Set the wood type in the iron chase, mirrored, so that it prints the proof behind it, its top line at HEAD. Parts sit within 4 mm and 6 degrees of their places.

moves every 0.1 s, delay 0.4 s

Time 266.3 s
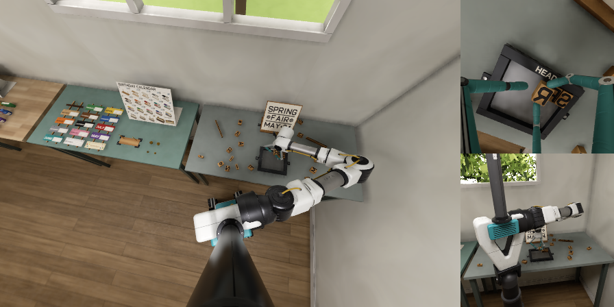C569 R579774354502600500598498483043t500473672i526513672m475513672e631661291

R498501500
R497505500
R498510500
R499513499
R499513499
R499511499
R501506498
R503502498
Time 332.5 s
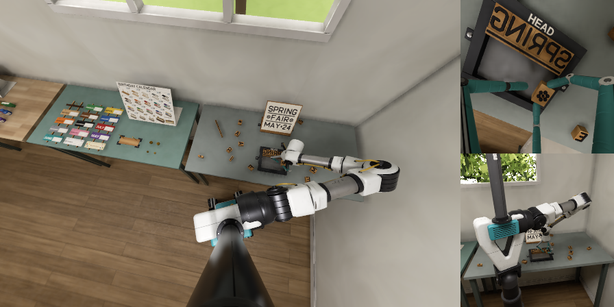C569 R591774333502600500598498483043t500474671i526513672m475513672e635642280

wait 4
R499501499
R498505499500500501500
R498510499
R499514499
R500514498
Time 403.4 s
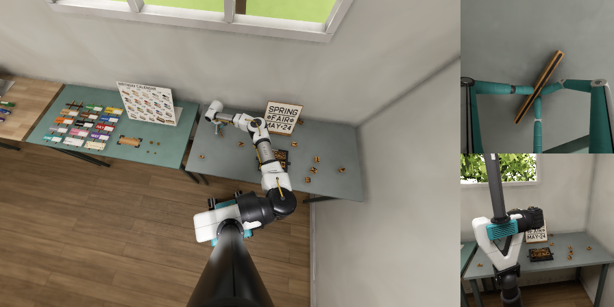C569 R474784409500600500407500464013t500486666i510507666m490507666e534676348

R500496498
R500492498
R500483499
R501476498500499500500
R506471494500498500500e517480505
R514472487500496500500
R525474478500493500500
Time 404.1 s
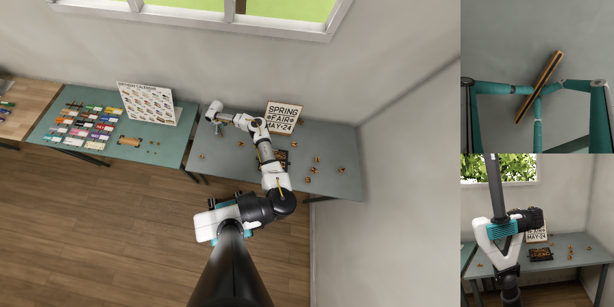C569 R474782409500600500407500464013t500486666i510507666m490507666e535675348

R536479469499489500500
R548487460499486500500i500497499m501496499
R556493454499484500500e571486489
R560498449499483500500e573488483
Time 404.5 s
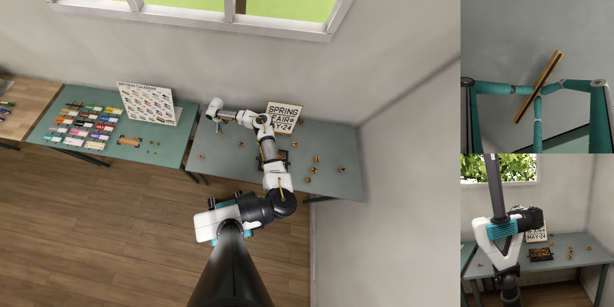C569 R477773407500600500408500461013t500486666i510507666m490507666e546667350

R561498448499482501500e571488478
R561499447499482501500
R561498448499482500500
R561499448498482500500
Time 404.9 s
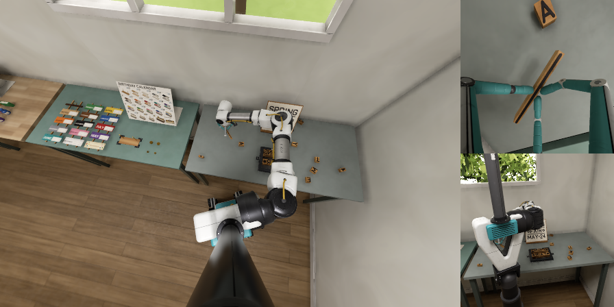C569 R494769393499600500416500446013t500486666i510507666m490507666e571661347

R560499448498482500500
R560499448499482500500
R560499449499482500500e557495448
R561499449499482499500
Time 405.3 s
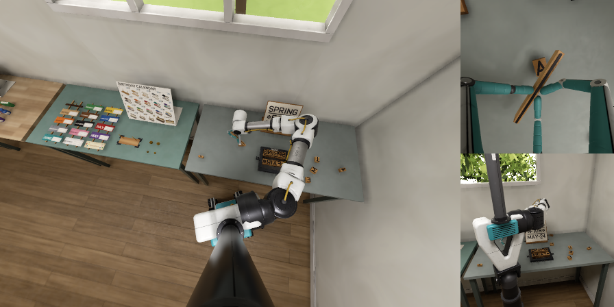C569 R516769375498600500430499429013t500486666i510507666m490507666e595658336

R560499449499482499500
R560500448499482500500
R559501449499483500500i500496499m500496499
R555507452499484500500
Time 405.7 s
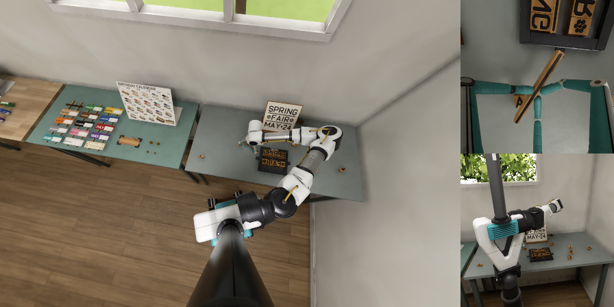C569 R538769358498600499448498415013t500486666i511507666m490507666e615657318

R549512458499486499500
R539513467499488499500
R529510475499491499500
R519506483500494499500t500504499i498498499m502498499
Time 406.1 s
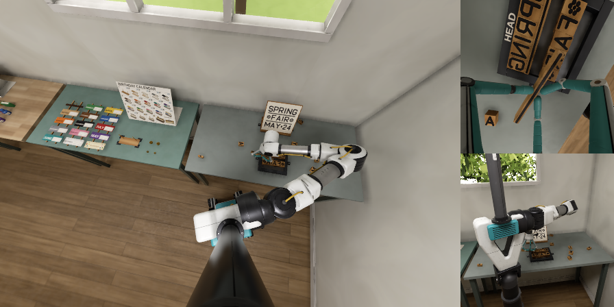C569 R559769340498600498468497405013t500486666i511507666m490506666e631658292

R511504489
R505502494500498500500
R501500497
hold
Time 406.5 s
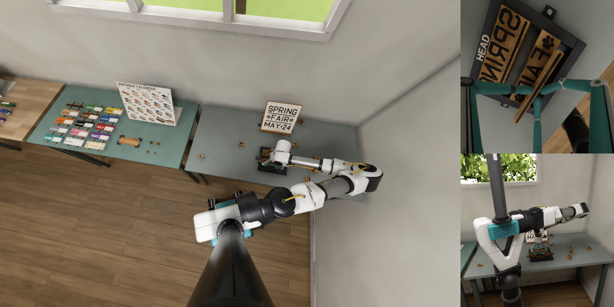C569 R573774329499600497481497402013t500486666i511506666m490506666e635658278

hold
hold
hold
hold
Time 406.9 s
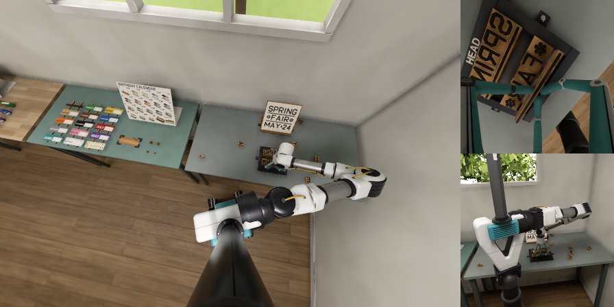C569 R575775327499600497484496401013t500486667i510507666m490507666e636658277

hold
hold
R499499500
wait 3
R499503499502501500500
R499506499503502500500
R500507499
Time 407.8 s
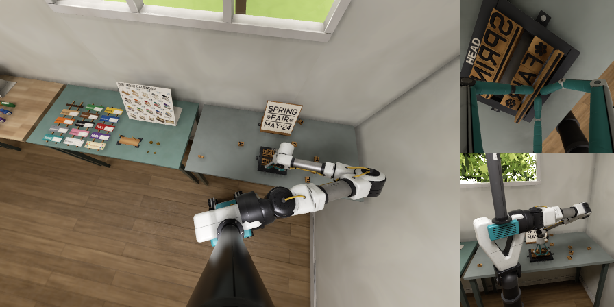C569 R575775327499600496484496401013t500486667i510507666m490507666e636658277

R500504502
R501502508
R501500512
R502499514
R501499513
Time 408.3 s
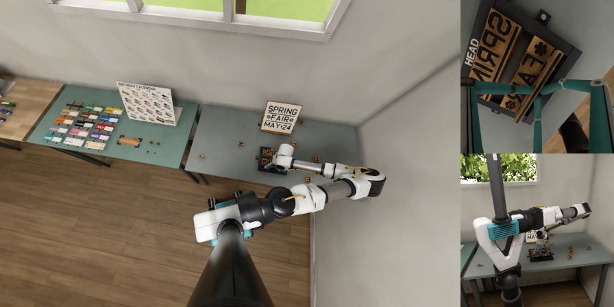C569 R575777328499600499482499402013t500486667i510507666m490507666e636658277

R501499510
hold
R499498499
R498497493
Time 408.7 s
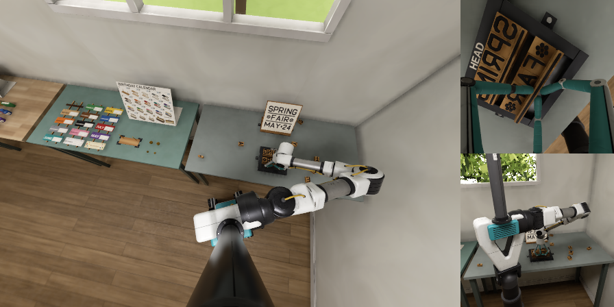C569 R576778332499600499482499402013t500486667i510507666m490507666e635658280

R496496489500500501500
R495496487501500502500
R496496489501500504500
R497497491501500505500
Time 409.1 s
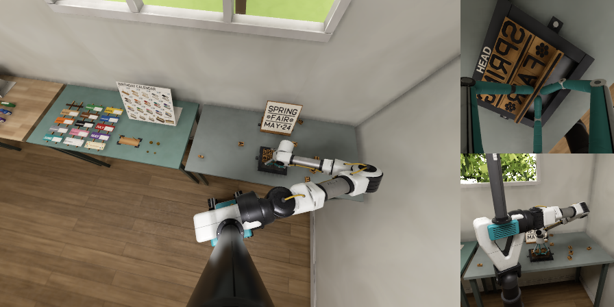C569 R576778334499600499482499402013t500486667i510507666m490507666e635658280

R499501495501500505500
R500505497
R502506498500500502500
R503504498
